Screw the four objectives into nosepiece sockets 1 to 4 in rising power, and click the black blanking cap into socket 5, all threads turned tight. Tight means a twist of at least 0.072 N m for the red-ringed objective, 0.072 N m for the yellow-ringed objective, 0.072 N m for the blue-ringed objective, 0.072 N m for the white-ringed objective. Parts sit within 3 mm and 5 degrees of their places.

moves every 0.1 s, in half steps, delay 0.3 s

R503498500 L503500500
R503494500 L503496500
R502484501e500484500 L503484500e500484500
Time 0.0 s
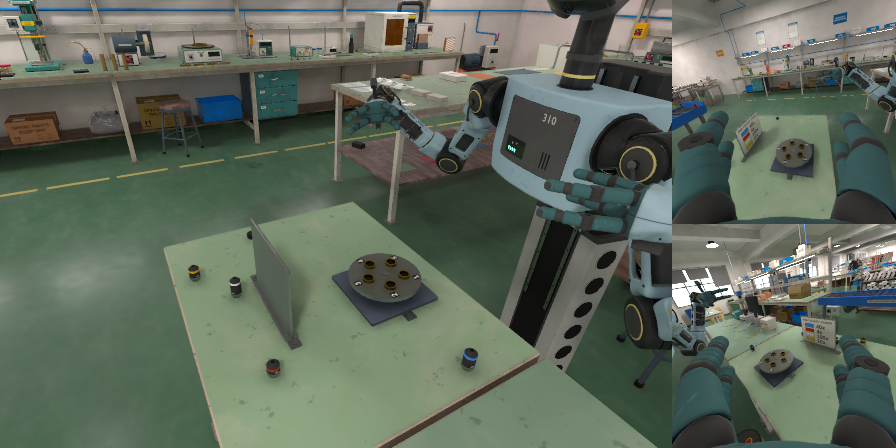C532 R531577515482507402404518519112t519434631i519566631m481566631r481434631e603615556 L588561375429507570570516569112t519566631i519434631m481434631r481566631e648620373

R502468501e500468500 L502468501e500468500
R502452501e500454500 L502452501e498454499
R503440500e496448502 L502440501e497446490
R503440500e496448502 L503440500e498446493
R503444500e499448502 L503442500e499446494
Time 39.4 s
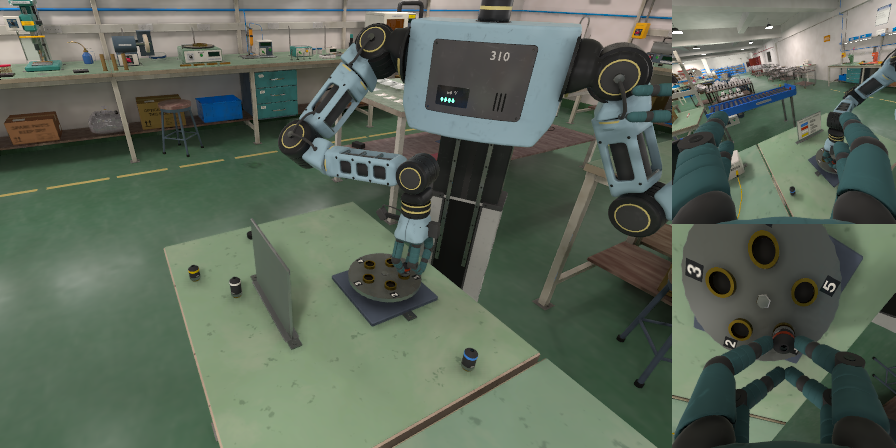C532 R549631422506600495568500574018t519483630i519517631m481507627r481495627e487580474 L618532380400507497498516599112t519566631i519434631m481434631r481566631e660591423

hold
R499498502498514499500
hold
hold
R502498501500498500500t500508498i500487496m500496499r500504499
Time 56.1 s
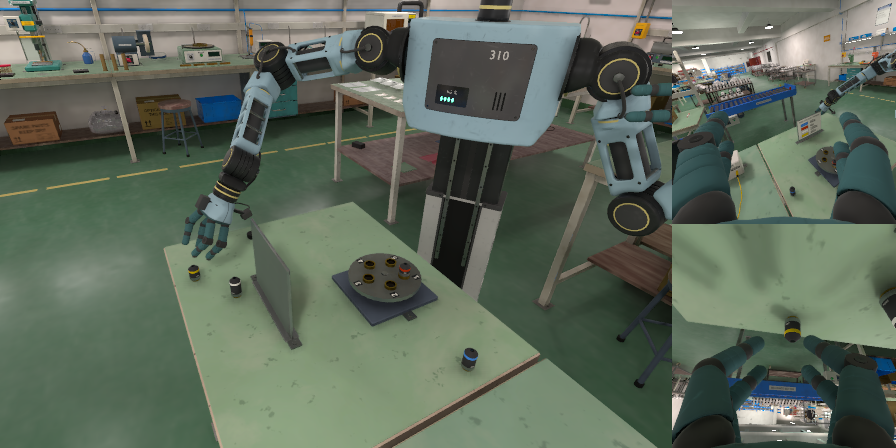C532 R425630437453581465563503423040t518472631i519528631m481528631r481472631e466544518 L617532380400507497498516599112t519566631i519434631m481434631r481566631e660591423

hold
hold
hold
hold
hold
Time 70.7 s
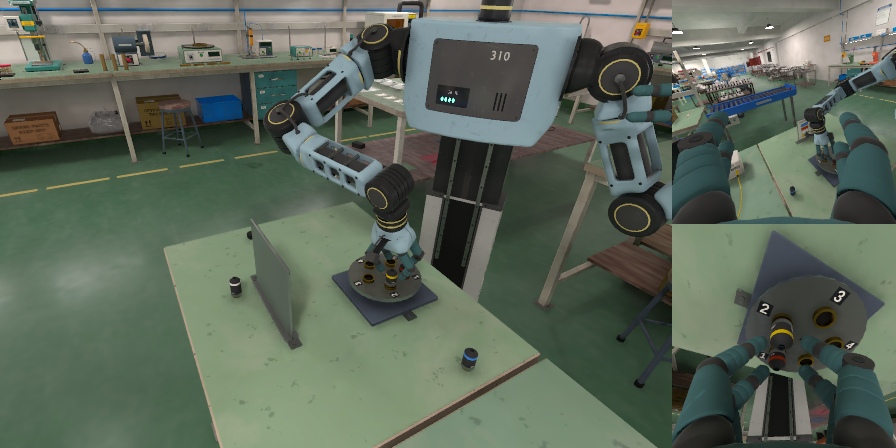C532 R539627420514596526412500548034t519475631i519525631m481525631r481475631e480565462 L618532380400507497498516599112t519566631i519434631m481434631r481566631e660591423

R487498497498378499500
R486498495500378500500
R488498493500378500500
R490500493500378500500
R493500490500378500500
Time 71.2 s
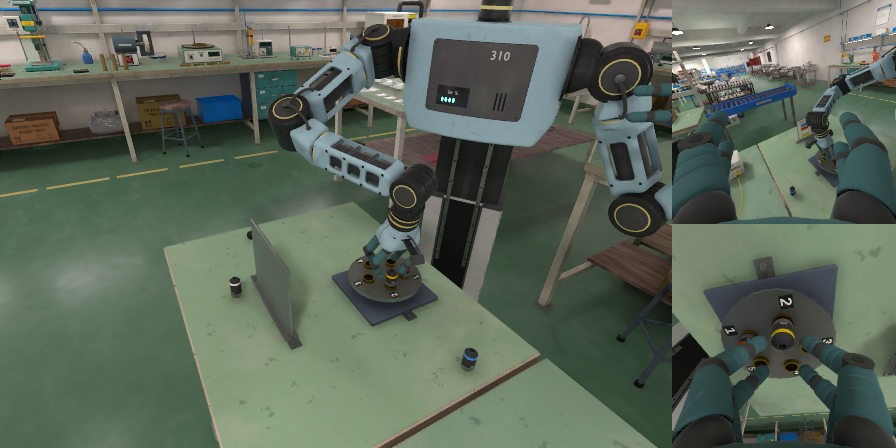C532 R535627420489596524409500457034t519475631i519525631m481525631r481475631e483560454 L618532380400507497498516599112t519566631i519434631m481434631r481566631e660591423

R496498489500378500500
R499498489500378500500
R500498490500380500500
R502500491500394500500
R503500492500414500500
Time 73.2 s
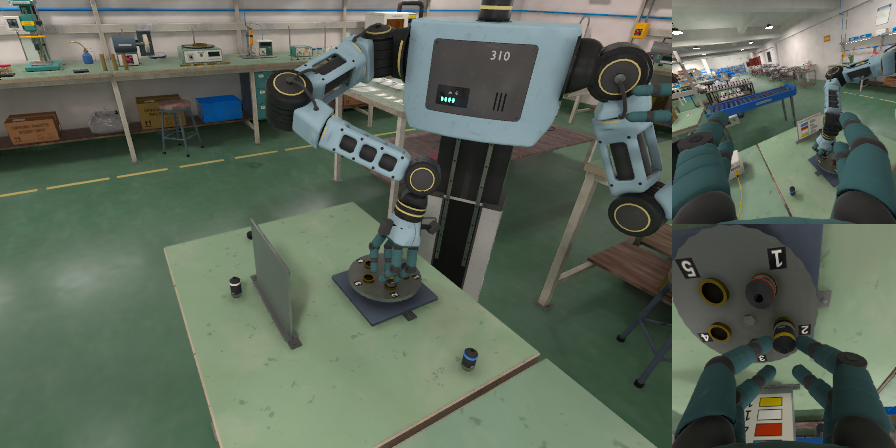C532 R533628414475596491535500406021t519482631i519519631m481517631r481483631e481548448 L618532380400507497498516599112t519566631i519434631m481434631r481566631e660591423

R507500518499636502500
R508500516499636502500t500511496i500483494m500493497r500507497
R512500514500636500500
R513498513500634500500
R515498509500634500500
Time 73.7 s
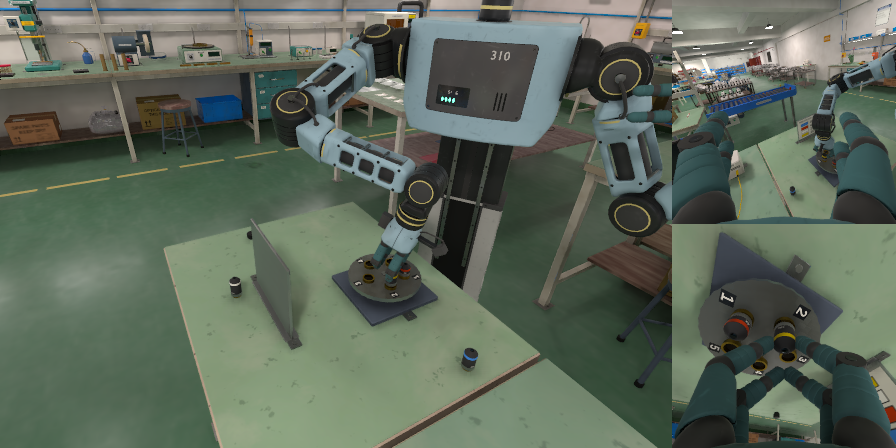C532 R534628418478596516440500420018t519484631i519518631m481506627r481494627e484557450 L618532380400507497498516599112t519566631i519434631m481434631r481566631e660591423

R515500507500634500500
R515500504500636500500
R514500501500636500500
R514500498500636500500
R514500495500634500500
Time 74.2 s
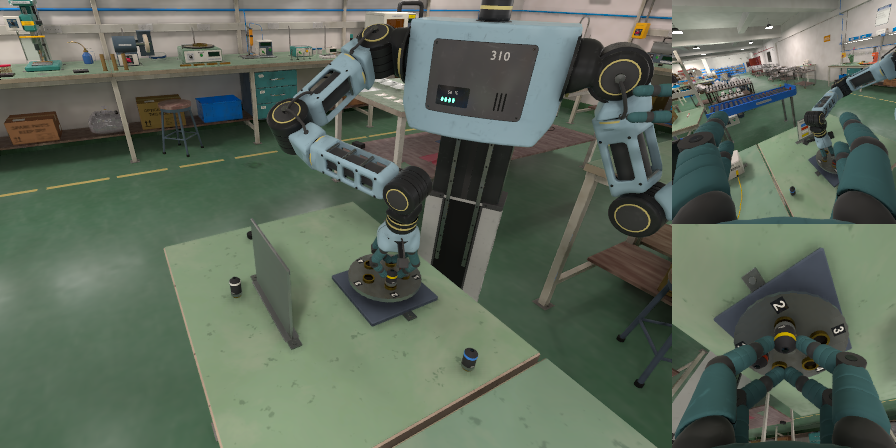C532 R538628419503596527401500511018t519484631i519518631m481506627r481494627e482563457 L618532380400507497498516599112t519566631i519434631m481434631r481566631e660591423

R510498493498634499500
R510498490497636500500
R506498489500636500500
R504498488500636500500
R501498488498634499500
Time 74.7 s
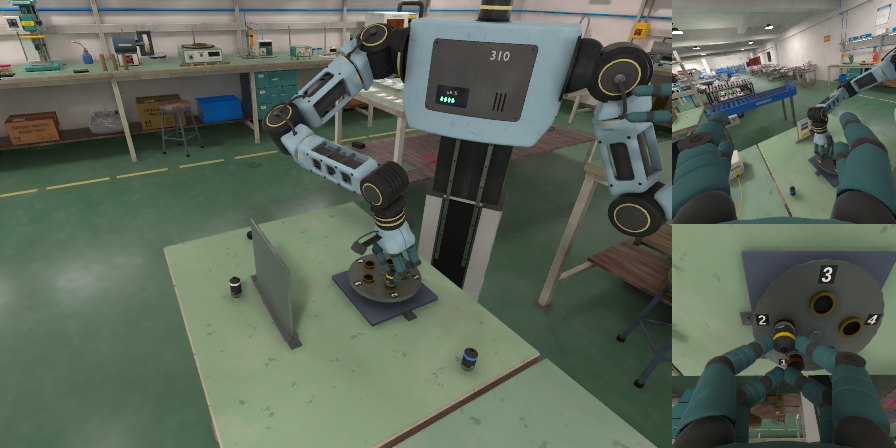C532 R541628417525596512460499591018t519483631i519518631m481506627r481494627e478568468 L617532380400507497498516599112t519566631i519434631m481434631r481566631e660591423

R499498489497634500500
R495498491498636499500
R492498491498636499500
R490498493498636499500
R488498496497628500500
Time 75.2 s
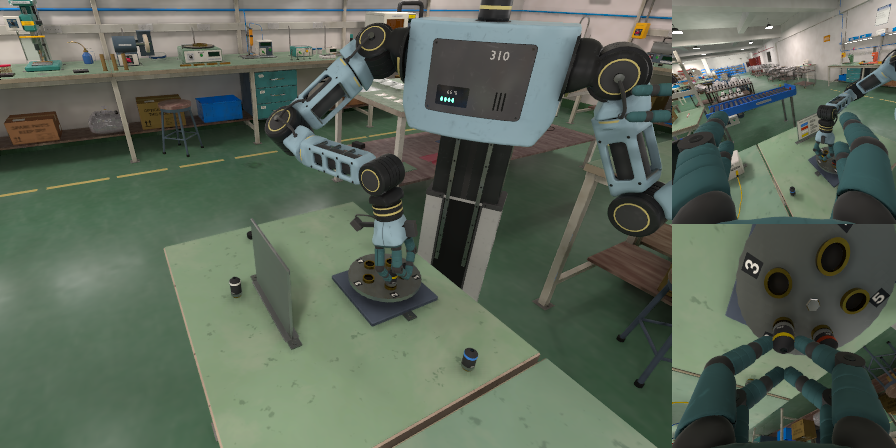C532 R540628413522596485559499581018t519483631i519517631m481506627r481494627e478573479 L617532380400507497498516599112t519566631i519434631m481434631r481566631e660591423

R494498498497590500500
R497498500499546502500
hold
hold
R503498500
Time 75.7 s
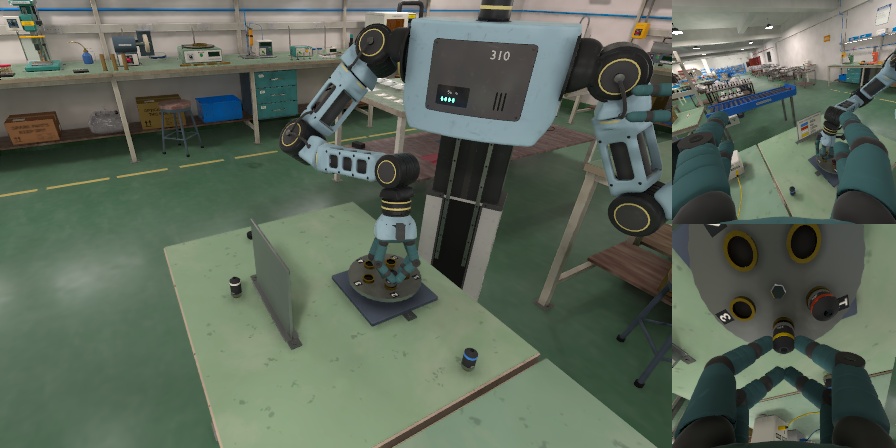C532 R537628412502596473600499505018t519483631i519517631m481506627r481494627e485581483 L618532380400507497498516599112t519566631i519434631m481434631r481566631e660591423

Rt500509497i500488495m500496498r500504498
R503498500498498499500t500503499i500496498m500499499r500501499
R503498500498492499500t500499500i500501500m500501500r500499500
R506496502498470499500t500497500i500503500m500503500r500497500
R509496502499442502500t500496500i500504500m500504500r500496500
R512494504500408500500i500504500
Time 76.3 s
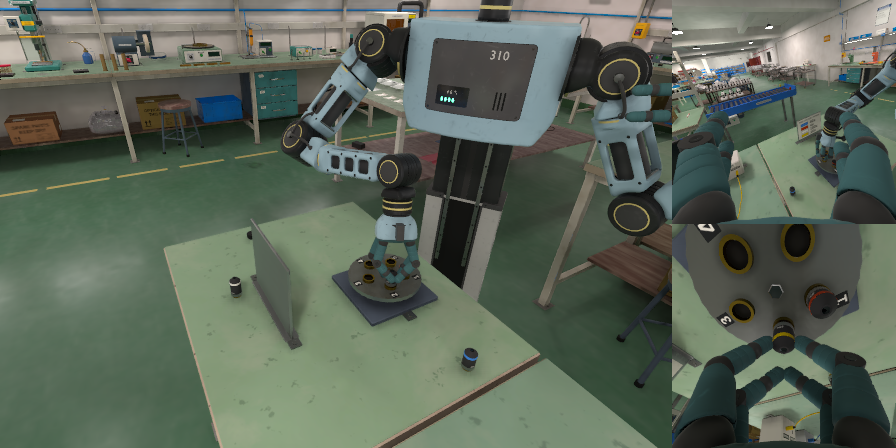C532 R537628412501596473600500503020t519482631i519518631m481507627r481493627e486582483 L617532380400507497498516599112t519566631i519434631m481434631r481566631e660591423

R512494507500384500500i500502500
R511492511500370500500m500503501r500497501
R510494513498364499500m500507502r500493502
R508496516500362500500m500509503r500491503
R505498516501362498500m500508503r500492503
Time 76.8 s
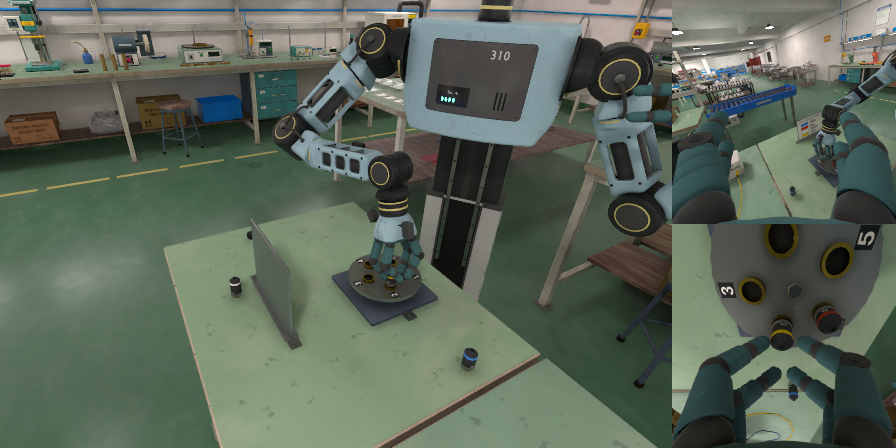C532 R540627412516596478582500558028t519478631i519522631m481511627r481489627e481577482 L618532380400507497498516599112t519566631i519434631m481434631r481566631e660591423

R501498518500362500500m500506502r500494502
R498498519500362500500
R497498518498362499500
R492498517500362500500
R489498514500362500500r500499500
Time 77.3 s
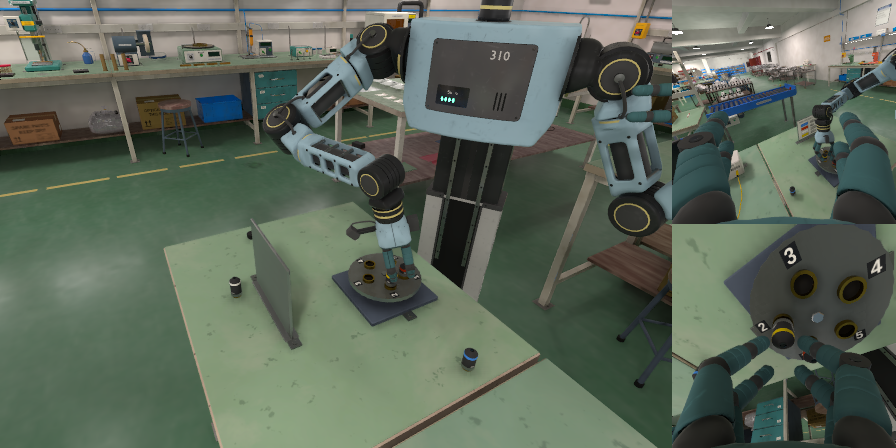C532 R541627416526596503490500599028t519478631i519522631m481520630r481480631e477570474 L618532380400507497498516599112t519566631i519434631m481434631r481566631e660591423

R487498513500362500500
R485498509500362500500
R484500505500362500500
R483500502500362500500
R483500499502364501500
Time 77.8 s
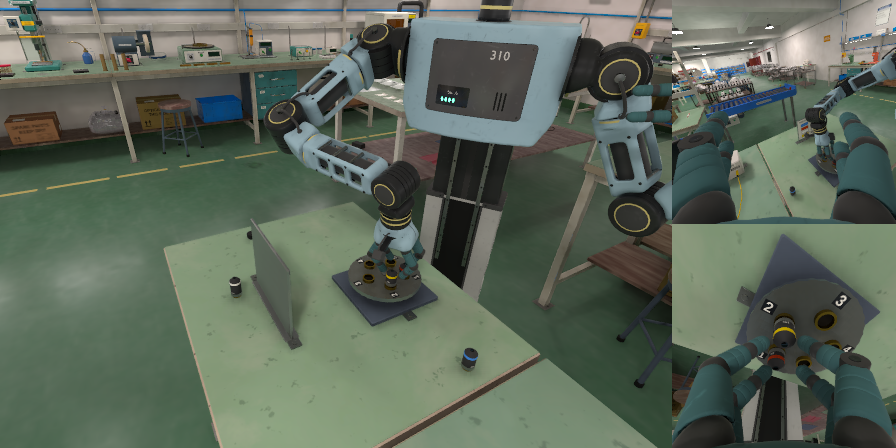C532 R539627420510596525408500540028t519478631i519522631m481521631r481479631e480565462 L618532380400507497498516599112t519566631i519434631m481434631r481566631e660591423

R485498496500364500500
R485498493500364500500
R487498490500362500500
R491500488500362500500
R495502486500362500500
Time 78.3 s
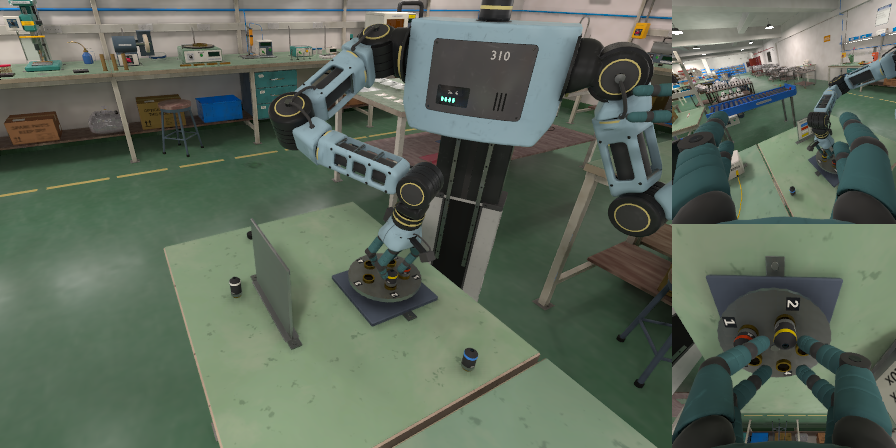C532 R535627419484596521420500440028t519478631i519522631m481521631r481478631e483559452 L618532380400507497498516599112t519566631i519434631m481434631r481566631e660591423

R498504486500364500500
R501504488500364500500m500501500
R504504488500372500500e482466504
R503504492500410500500e485478506
R502502497500454500500
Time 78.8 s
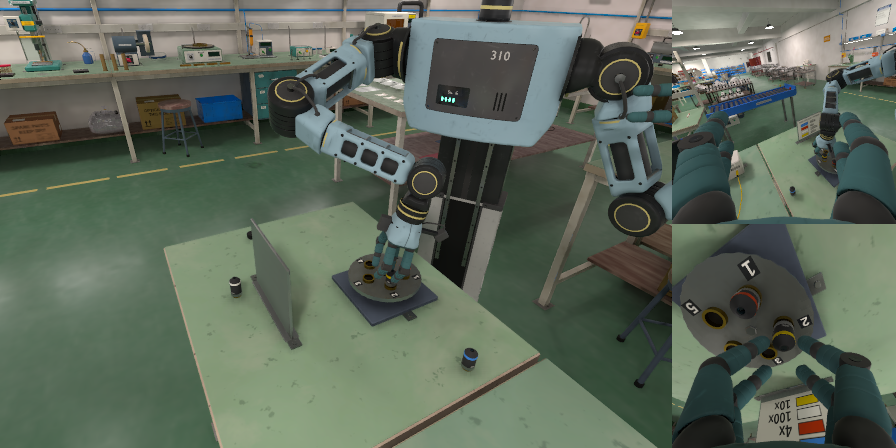C532 R533627416473596499503499400028t519478631i519522631m481521631r481478631e483551448 L618532380400507497498516599112t519566631i519434631m481434631r481566631e660591423

hold
hold
hold
R499498504500508500500t500505500i500496500m500496500r500504500
R498498506500520500500
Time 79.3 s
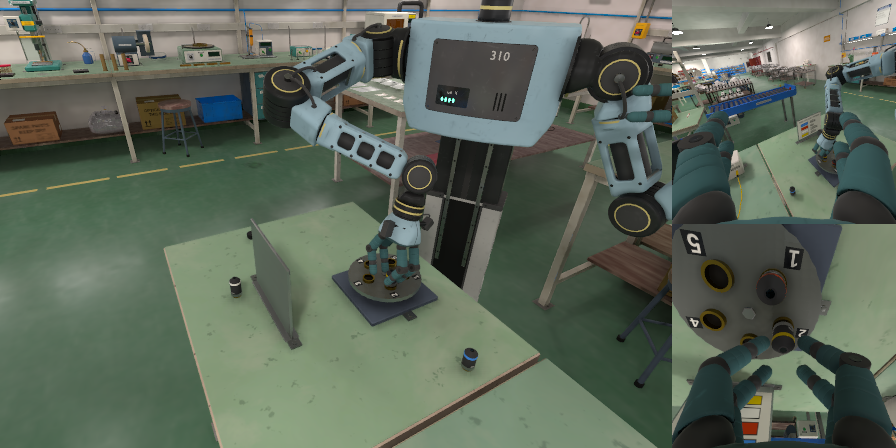C532 R534628413478596483560500420028t519478631i519522631m481522631r481478631e480547449 L618532380400507497498516599112t519566631i519434631m481434631r481566631e660591423

R495500509500560500500i500496500r500504500
R495500514500602500500t500499500i500496500m500496500r500504500
R497500518500630500500t500499500i500501500m500496500r500504500
R500500520500640500500i500501500
R503500520500642500500t500505499i500494498m500497499r500504499
R505500519500644500500t500509497i500487496m500492497r500509496
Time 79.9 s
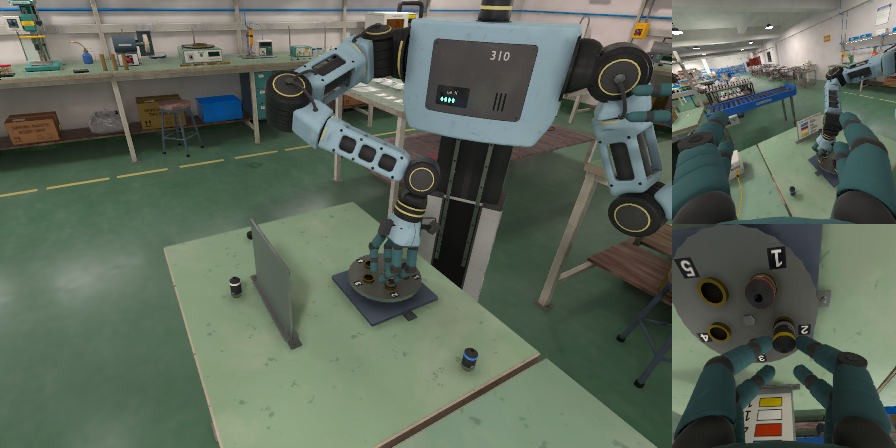C532 R533628414475596491532500405022t519481631i519519631m481518631r481482631e481549449 L618532380400507497498516599112t519566631i519434631m481434631r481566631e660591423

R508500516500642500500t500512496i500482493m500487494r500514494
R511500516500642500500r500511495
R513500513500642500500i500482494m500492497r500508497e493538535
R515498509500642500500r500505498
R515498507502642501500
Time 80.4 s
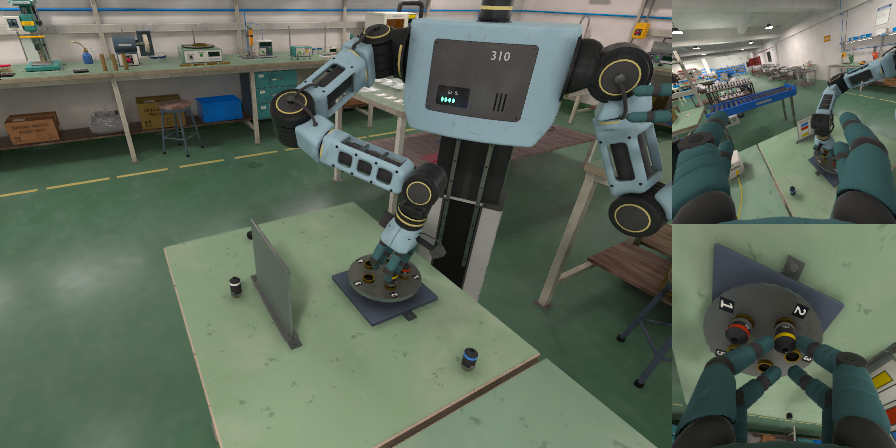C532 R535628418481596519431500428019t519484630i519518631m481510628r481492628e484558451 L618532380400507497498516599112t519566631i519434631m481434631r481566631e660591423

R518500503500642500500
R516500499500642500500
R515500497500642500500
R513500493500642500500
R512500491500644500500
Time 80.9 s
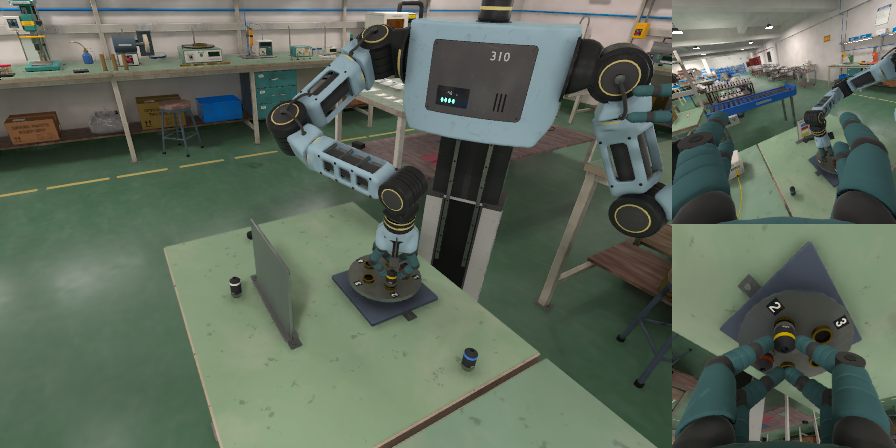C532 R538628419507596526404500528018t519484630i519518631m481507627r481494627e481565460 L618532380400507497498516599112t519566631i519434631m481434631r481566631e660591423

R509500489498644499500
R506498489498642499500
R503498487498642499500
R500498487498642499500
R496500489498642499500
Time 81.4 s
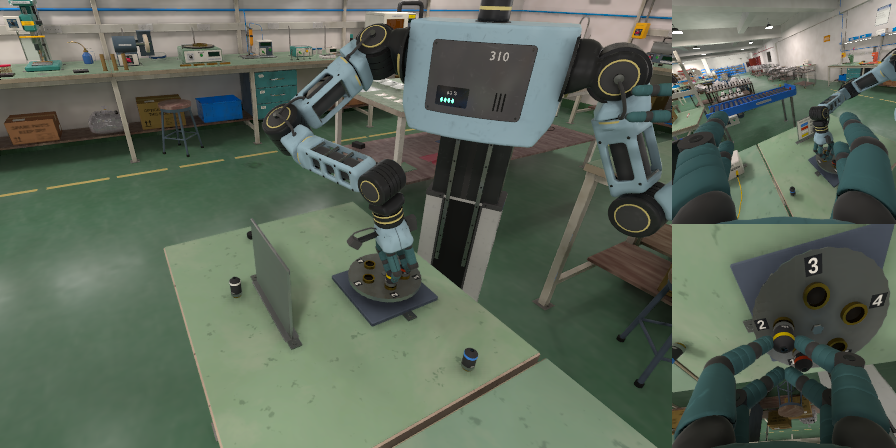C532 R541628416526596506482499598018t519483630i519517631m481507627r481494627e478570472 L617532380400507497498516599112t519566631i519434631m481434631r481566631e660591423

R493500490497642500500
R489498491497642500500
R489498494497636500500
R492498497497596500500
hold
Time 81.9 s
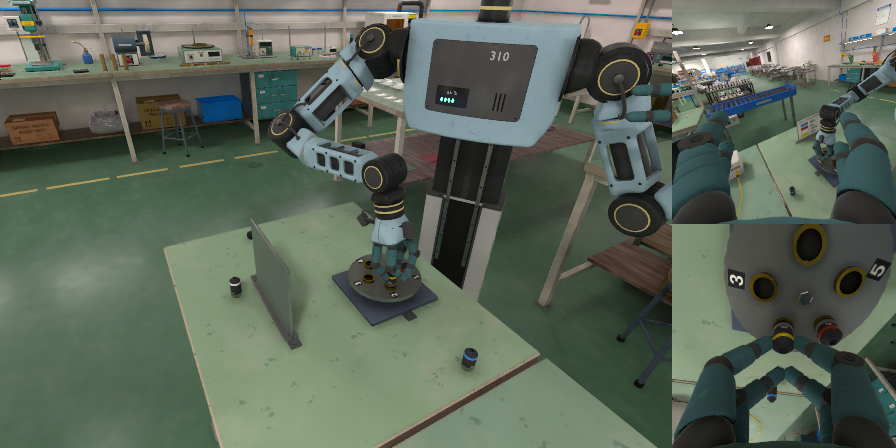C532 R539628413517596480579499562018t519482631i519517631m481507627r481494627e480576482 L617532380400507497498516599112t519566631i519434631m481434631r481566631e660591423

hold
hold
R501498498498500499500
hold
hold
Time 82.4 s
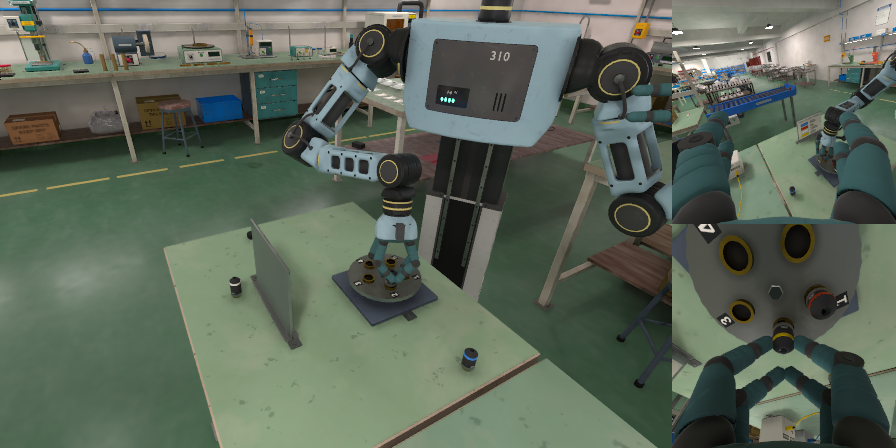C532 R537628412501596473600500502018t519482631i519517631m481507627r481494627e486583484 L618532380400507497498516599112t519566631i519434631m481434631r481566631e660591422

R503498500499498502500t500508497i500488495m500496498r500504498
R503498500499492502500t500503499i500496498m500499499r500501499
R506496499499470502500t500499500i500501500m500501500r500499500
R507494500498442499500t500497500i500503500m500503500r500497500
R512494504500408500500t500496500i500504500m500504500r500496500
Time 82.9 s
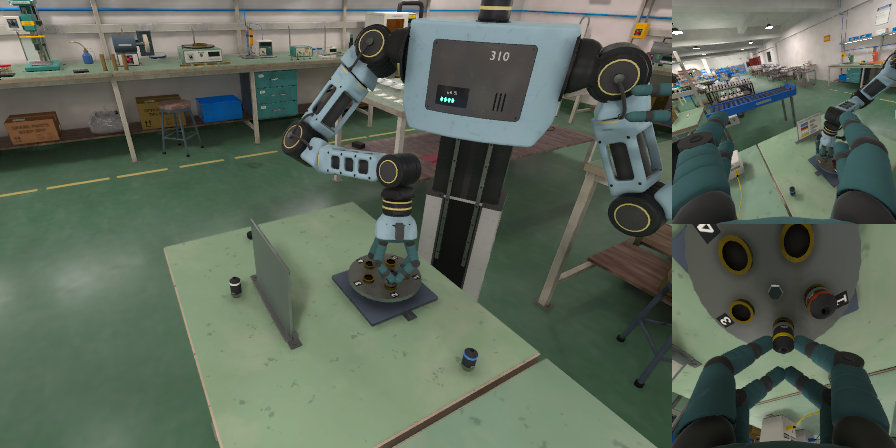C532 R537628412501596473600499502018t519482631i519517631m481507627r481494627e486583484 L617532380400507497498516599112t519566631i519434631m481434631r481566631e660591422

R514494508500382500500
R513494513500368500500
R510494513501364498500t500501500m500507502r500493502
R506496515501362498500t500501500i500501500m500508503r500491503
R505496516500362497500m500509503r500491503
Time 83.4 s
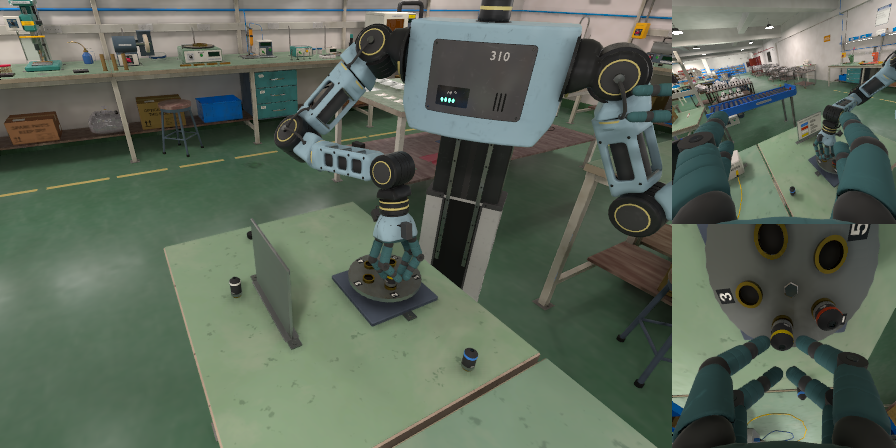C532 R539628412513596477587500549027t519478631i519521631m481510628r481491627e481578482 L618532380400507497498516599112t519566631i519434631m481434631r481566631e660591422

R503498520498362499500r500493502
R498498519498362499500m500504501r500495501
R497498518500362500500r500497501
R492498517500362500500
R489498514500362500500m500501500
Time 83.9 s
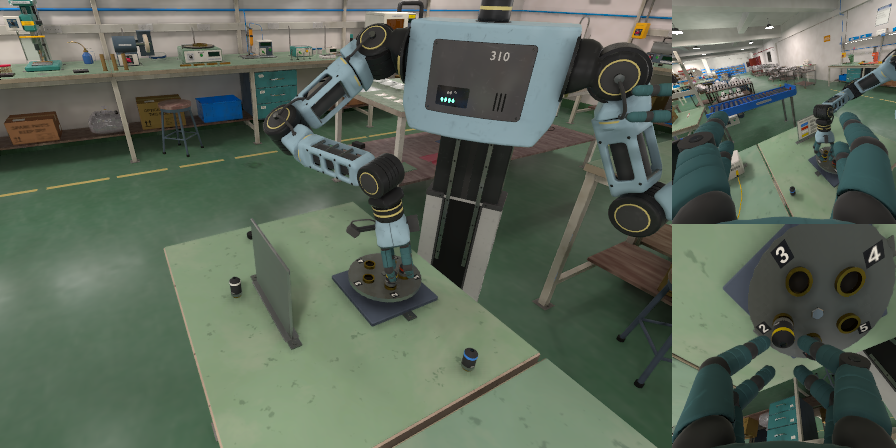C532 R541627416527596500501500600027t519478631i519522631m481519630r481481630e477571474 L618532380400507497498516599112t519566631i519434631m481434631r481566631e660591423

R486498512500362500500
R485500509500362500500
R485500506500362500500
R483500502500364500500
R483498499500364500500
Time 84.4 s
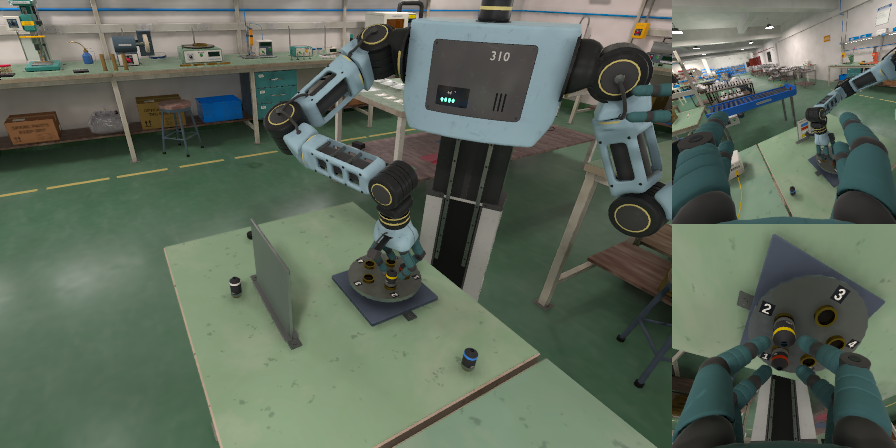C532 R539627419513596524413500549027t519478631i519522631m481521631r481478631e480566462 L618532380400507497498516599112t519566631i519434631m481434631r481566631e660591423

R484498495500364500500
R488498493500362500500
R487500490500362500500
R491500488500362500500
R494502488500364500500
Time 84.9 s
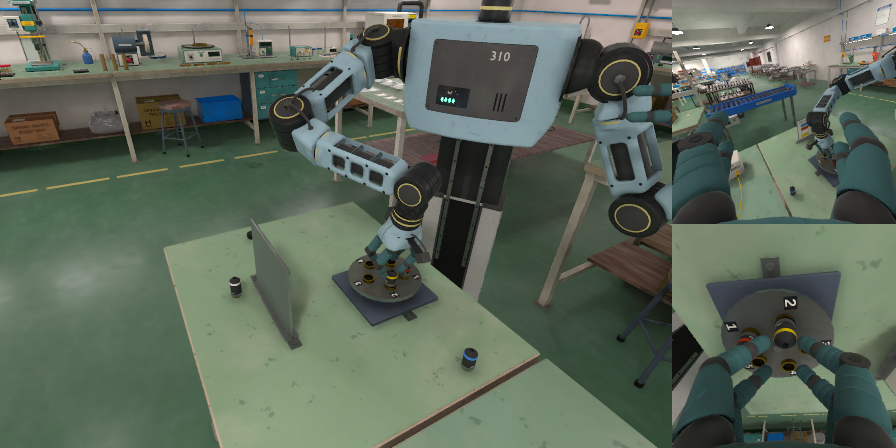C532 R535627419486596523414500449027t519478631i519522631m481522631r481478631e483560453 L618532380400507497498516599112t519566631i519434631m481434631r481566631e660591423

R498504486500364500500
R503504487500364500500
R504504488500370500500
R503502492500410500500
R501502498500454500500
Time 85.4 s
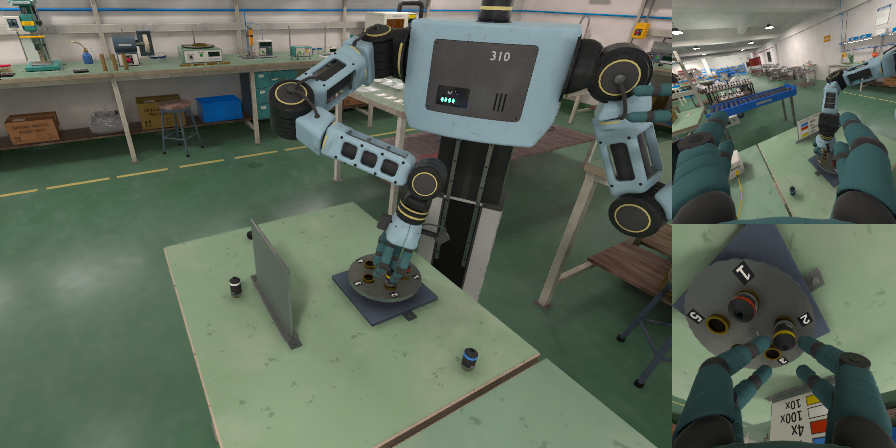C532 R533627416473596499503499400027t519478631i519522631m481522631r481478631e483552449 L618532380400507497498516599112t519566631i519434631m481434631r481566631e660591423

hold
hold
hold
R499498504500508500500t500504500i500495500m500496500r500505500
R498498506500522500500
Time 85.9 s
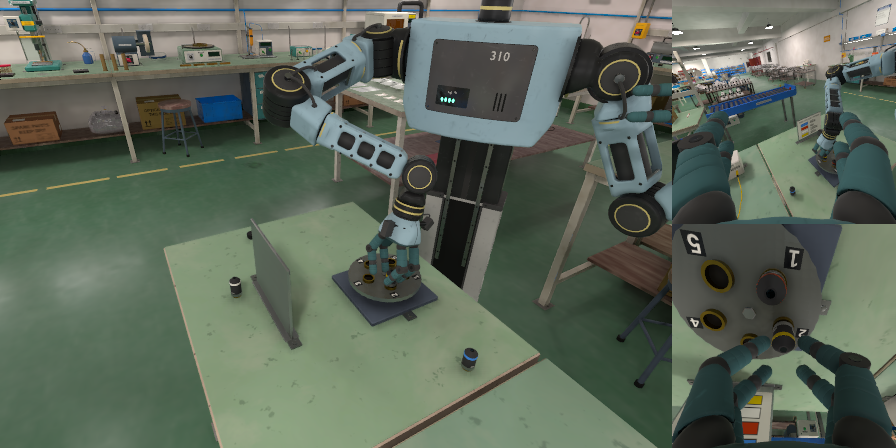C532 R534628413478596483560500420027t519478631i519522631m481522631r481478631e480546449 L618532380400507497498516599112t519566631i519434631m481434631r481566631e660591423

R495500509500560500500t500504500m500496500r500505500e509526502
R495500514500602500500i500498500m500496500r500505500
R497500518500630500500t500499500i500500499m500496500
R500500520500640500500t500503499i500494498m500496499r500505498
R504500518500642500500t500507498i500487496m500491497r500510496
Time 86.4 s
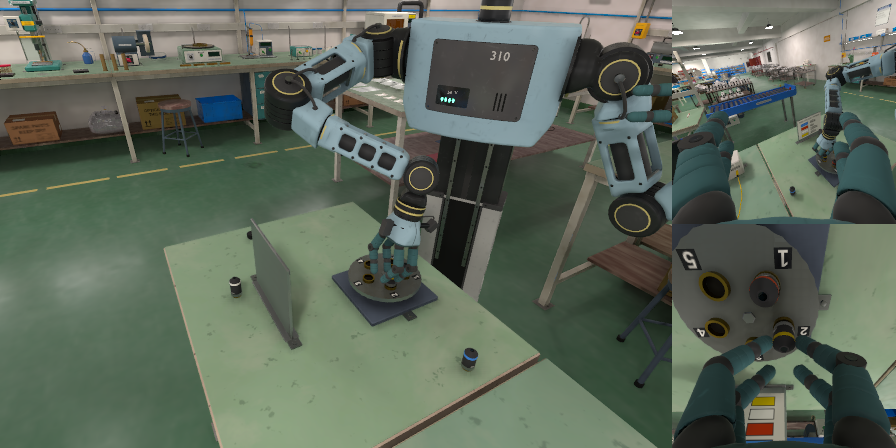C532 R533628414475596489541500409021t519482631i519519631m481518631r481483631e481548449 L618532380400507497498516599112t519566631i519434631m481434631r481566631e660591423

R505500519500642500500t500511496i500482493m500487494r500514493
R509500517500642500500r500511495
R511500516500642500500t500510496i500482493m500492496r500508496
R513500513500642500500m500494498r500505498
R515500509500642500500
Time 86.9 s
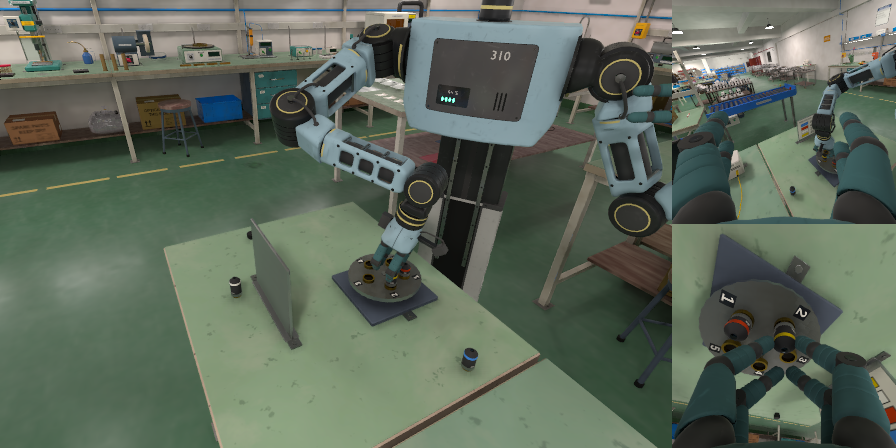C532 R534628418479596516440500420018t519484630i519518631m481508628r481494627e484557450 L618532380400507497498516599112t519566631i519434631m481434631r481566631e660591423

R517500508500642500500
R518498503500642500500e485532549
R516498499500642500500
R515500497500642500500
R515500494500642500500
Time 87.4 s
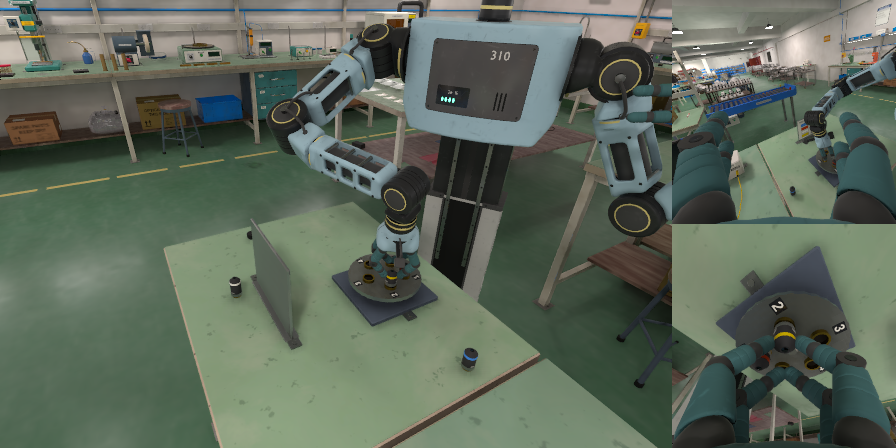C532 R538628419502596527400500507018t519484630i519518631m481507628r481494627e482564457 L618532380400507497498516599112t519566631i519434631m481434631r481566631e660591423

R512498491500642500500
R509498489498644499500
R507498488498644499500
R503498487498642499500
R500498487498642499500
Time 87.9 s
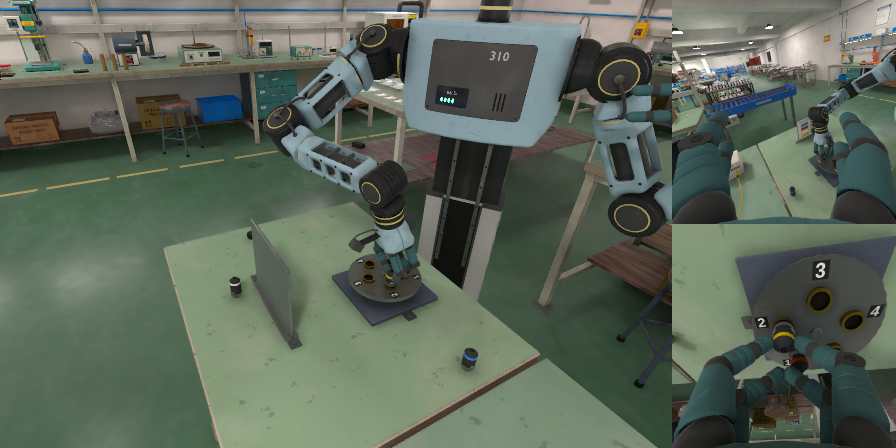C532 R541628417524596512460499592018t519483630i519517631m481507628r481494627e478569470 L617532380400507497498516599112t519566631i519434631m481434631r481566631e660591423

R496498489498642499500
R493498490497642500500
R489498491497642500500
R489498494497636500500
R492498497497596500500
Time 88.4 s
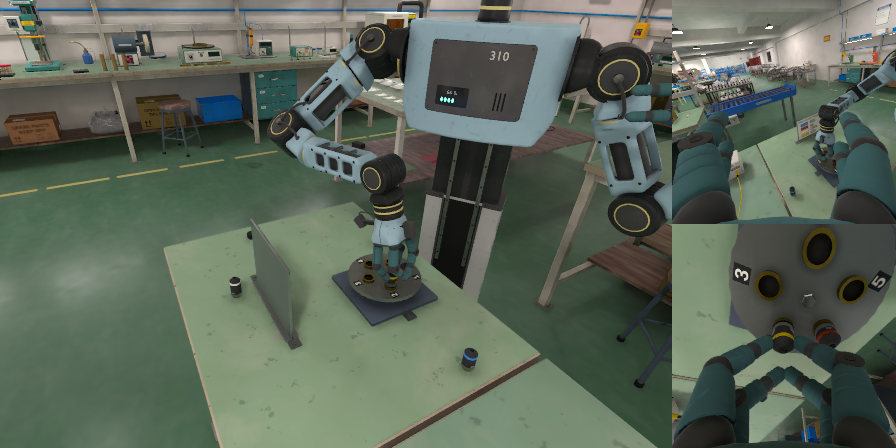C532 R540628413519596482572499570018t519482630i519517631m481507628r481494627e479575481 L617532380400507497498516599112t519566631i519434631m481434631r481566631e660591423

hold
hold
hold
hold
Rt500506499i500492498m500497499r500503499
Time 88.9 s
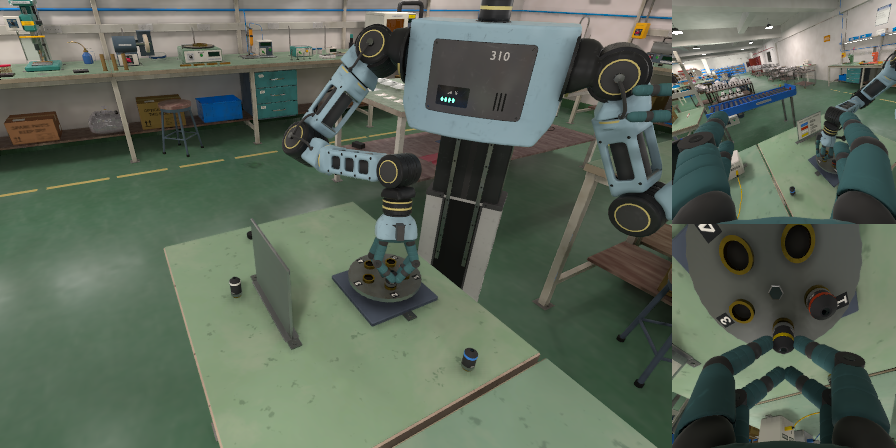C532 R537628412501596473600500502018t519483630i519517631m481507628r481494627e487583484 L618532380400507497498516599112t519566631i519434631m481434631r481566631e660591423

R503496500500492500500t500501500i500501500m500499500r500499500
R506496499500470500500t500498500i500502500m500502500r500498500
R507496500498442499500t500496500i500504500m500504500r500496500
R512494504498408499500
R514492508500384500500
R513492513500368500500t500501500m500507502r500493502
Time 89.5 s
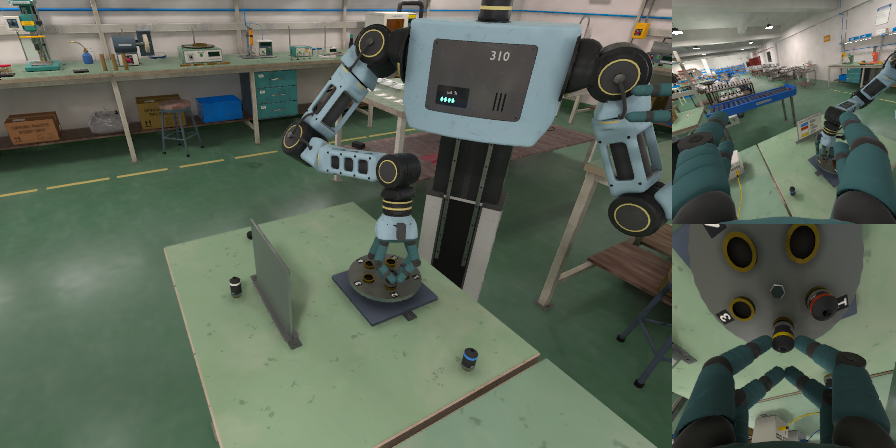C532 R538628412503596474599500512022t519480631i519518631m481508628r481493627e486583484 L617532380400507497498516599112t519566631i519434631m481434631r481566631e660591423

R510494513500364500500t500501500m500508502r500491502
R508496516498362499500i500501500m500509502r500490503
R505498516500362497500t500499500
R501498518501362498500m500505501r500495502
R498498519500362500500m500503501
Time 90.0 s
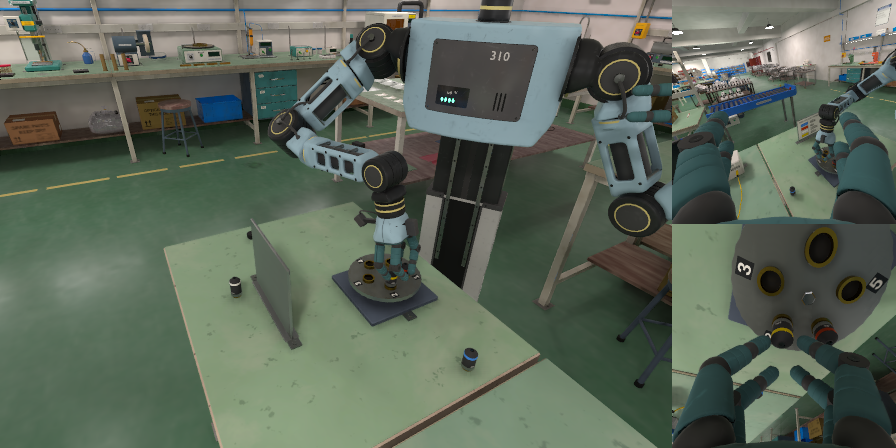C532 R541627414523596487551500586026t519479631i519521631m481516629r481485629e479575480 L618532380400507497498516599112t519566631i519434631m481434631r481566631e660591423

R497498518500362500500
R492500517500362500500
R489500514500362500500r500499500
R486498512500362500500
R485498509500362500500
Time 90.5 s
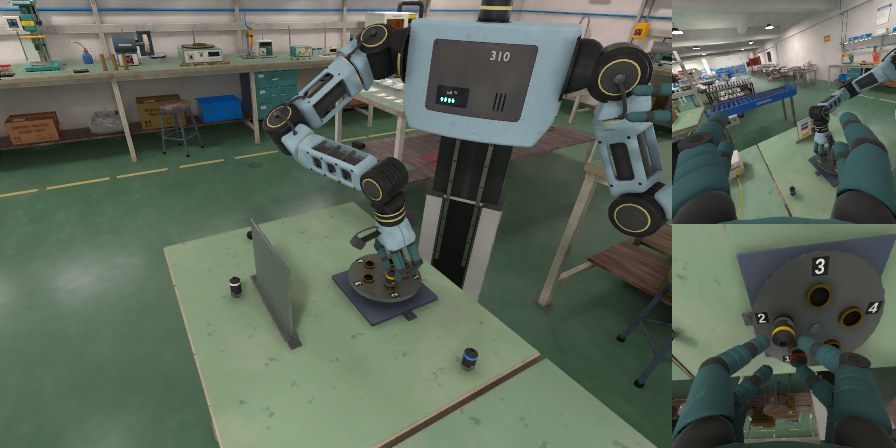C532 R541627418524596511459500591028t519478631i519522631m481521631r481479631e478569470 L618532380400507497498516599112t519566631i519434631m481434631r481566631e660591423

R485498506500362500500
R483498502500362500500
R483498499500364500500
R484500495500364500500
R486500492500364500500
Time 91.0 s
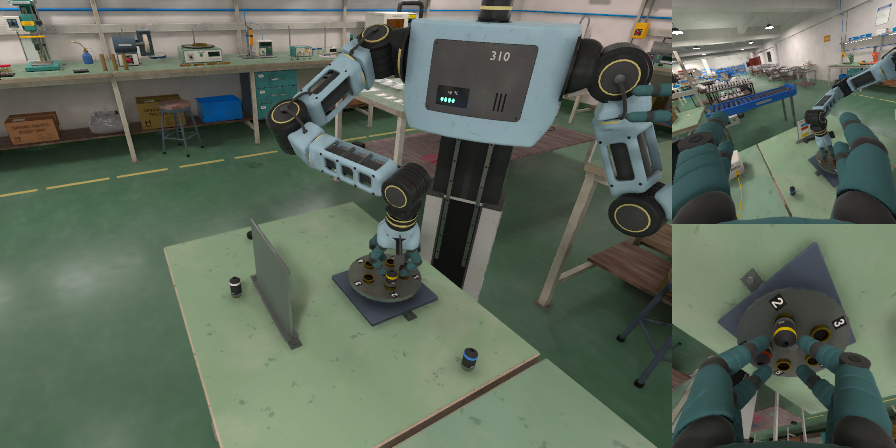C532 R537627420499596527400500499028t519478631i519522631m481522631r481478631e482564458 L618532380400507497498516599112t519566631i519434631m481434631r481566631e660591423

R489500489500362500500
R491498488500362500500
R494500488500362500500
R497504488500364500500
R501506488500364500500
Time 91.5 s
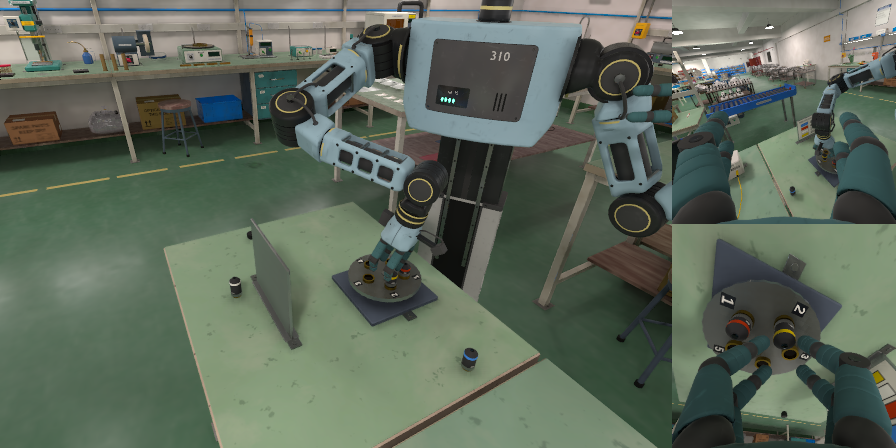C532 R534627418476596512452499412028t519478631i519522631m481522631r481478631e484557450 L618532380400507497498516599112t519566631i519434631m481434631r481566631e660591423

R504506488500372500500e482466504
R503502492500410500500e485476506
R502500497502454501500e492490504
hold
hold
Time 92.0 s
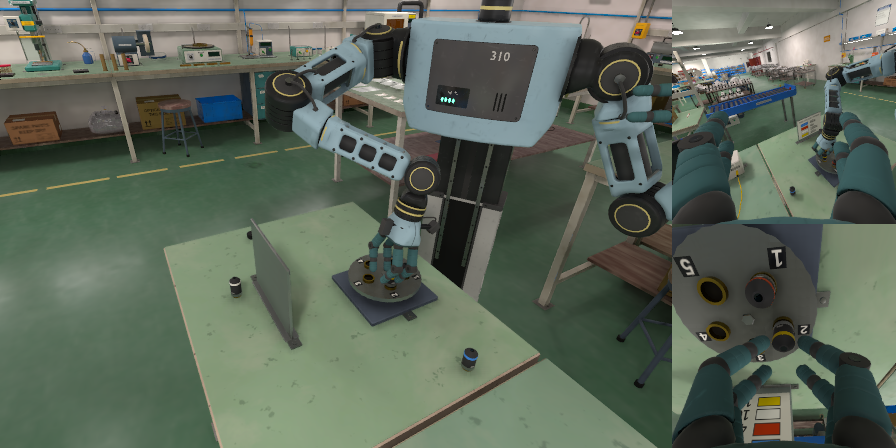C532 R534628414477596486550499413028t519478631i519522631m481522631r481478631e481548449 L618532380400507497498516599112t519566631i519434631m481434631r481566631e660591423

hold
R499500504500508500500t499504500i500495500m500495500r500505500
R498500506498520499500
R495500509498560499500t500504500i500495500r500505500
R495500514500602500500i500495500m500495500r500505500
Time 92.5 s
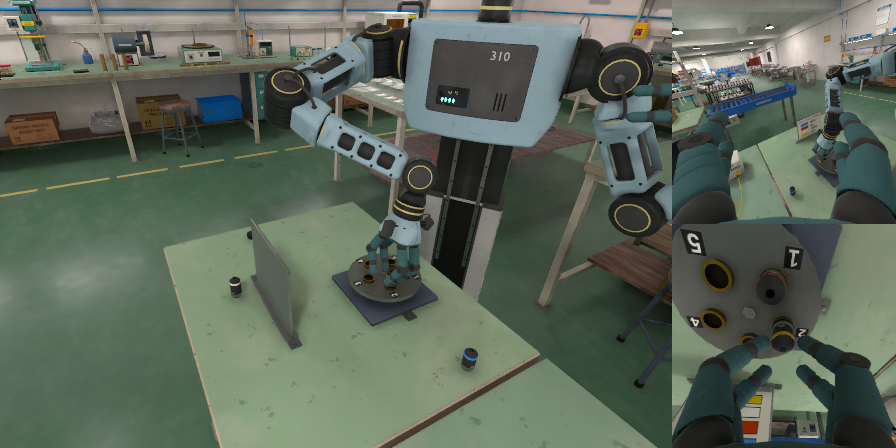C532 R534628413478596484560500420028t519478631i519522631m481522631r481478631e480547449 L618532380400507497498516599112t519566631i519434631m481434631r481566631e660591423

R497500518500632500500i500495499m500497499r500504499
R500500520500640500500t500506498i500489496m500491497r500509497
R503500520500642500500t500510496i500484493m500487494r500513494
R505500519500642500500i500484493m500488495r500512494
R509498517500642500500t500511497i500482493m500491496r500510496
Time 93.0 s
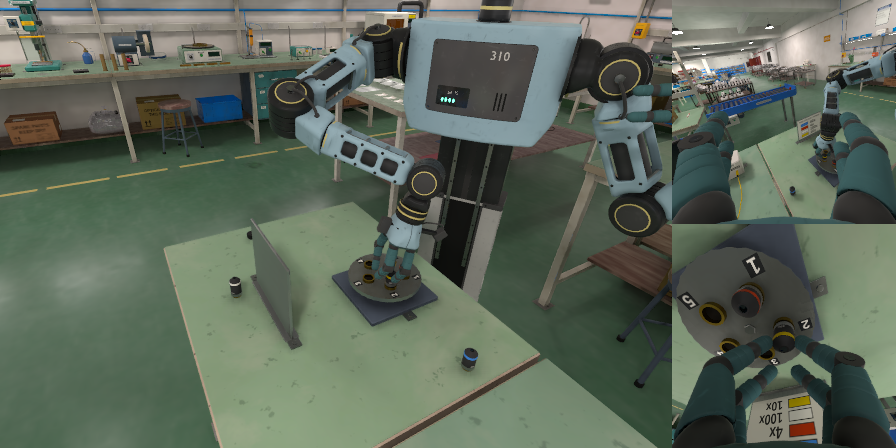C532 R533628416473596500501500400021t519481631i519518632m481515631r481485631e482552449 L618532380400507497498516599112t519566631i519434631m481434631r481566631e660591423

R512498517500642500500t500510497r500506498
R515498514500642500500
R515500509500642500500
R516500505500642500500e487534546
R518500503500642500500
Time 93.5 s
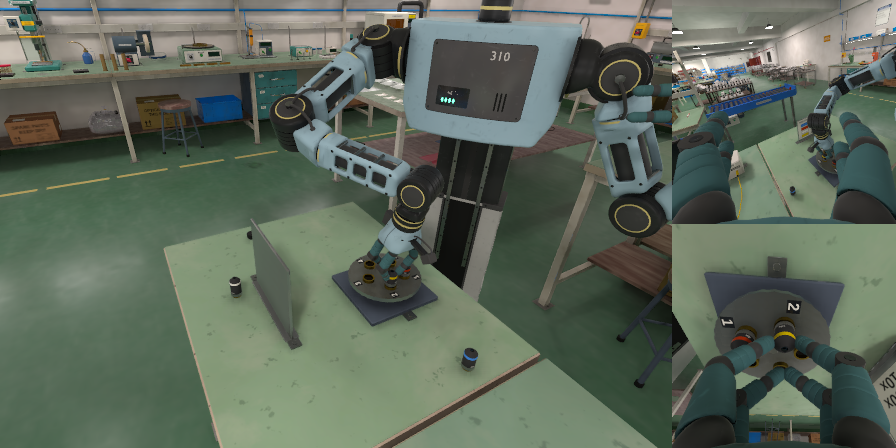C532 R535628419487596524411500454018t519484630i519518631m481506627r481494627e484560452 L618532380400507497498516599112t519566631i519434631m481434631r481566631e660591423

R517500501500642500500
R515498497500642500500
R513498493500642500500
R512500491498642499500
R509500489498642499500
